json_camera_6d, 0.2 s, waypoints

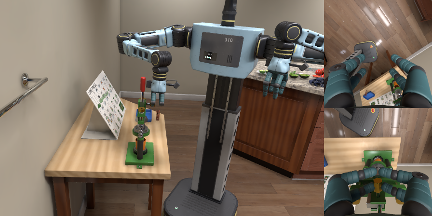R -26 -3 1140, -10 92 38, 4 39 -92, 2, tips 19 -9 106, 19 9 106, -19 14 109, -19 -14 109. L 421 -61 958, -6 92 39, -63 27 -73, 54, tips 18 35 131, 19 -35 131, -19 -36 131, -19 35 131. Base. Camera 1455, 6 -92 -39
{"right": {"position": [-0.026, -0.003, 1.140], "rotation": [0.994, 0.078, 0.081, 0.044, 0.391, -0.919], "gripper": 0.002, "thumb": [0.019, -0.009, 0.106], "index": [0.019, 0.009, 0.106], "middle": [-0.019, 0.014, 0.109], "ring": [-0.019, -0.014, 0.109]}, "left": {"position": [0.421, -0.061, 0.958], "rotation": [0.775, 0.289, -0.562, -0.630, 0.272, -0.728], "gripper": 0.054, "thumb": [0.018, 0.035, 0.131], "index": [0.019, -0.035, 0.131], "middle": [-0.019, -0.036, 0.131], "ring": [-0.019, 0.035, 0.131]}, "base": [0.000, 0.000, 0.000]}

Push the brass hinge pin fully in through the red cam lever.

{"right": {"position": [-0.027, -0.003, 1.140], "rotation": [0.994, 0.078, 0.081, 0.044, 0.391, -0.920], "gripper": 0.000, "thumb": [0.019, -0.009, 0.106], "index": [0.019, 0.007, 0.105], "middle": [-0.019, 0.007, 0.103], "ring": [-0.019, -0.007, 0.103]}, "left": {"position": [0.421, -0.060, 0.958], "rotation": [0.775, 0.289, -0.562, -0.630, 0.273, -0.727], "gripper": 0.054, "thumb": [0.018, 0.035, 0.131], "index": [0.019, -0.035, 0.131], "middle": [-0.019, -0.035, 0.131], "ring": [-0.019, 0.035, 0.131]}, "base": [0.000, 0.000, 0.000]}
